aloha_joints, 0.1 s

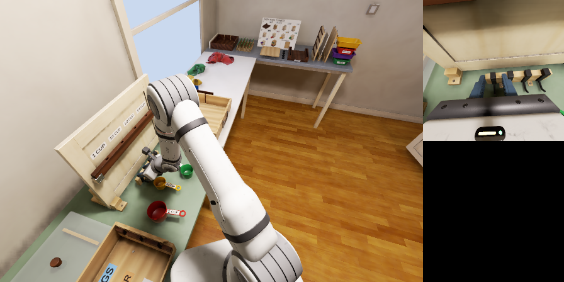R joints -22 51 116 135 41 12, 572 321 105, 40 66 -63, 85 -52 0, 36. Torso joints 606. Base. Camera 2 131 838, 67 -17 -72, -24 -97 0
[-0.391, 0.892, 2.019, 2.365, 0.707, 0.209, 0.33, 0.606, 0.000, 0.000, 0.000]

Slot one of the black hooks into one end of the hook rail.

[-0.401, 0.923, 1.992, 2.384, 0.706, 0.202, 0.33, 0.606, 0.000, 0.000, 0.000]
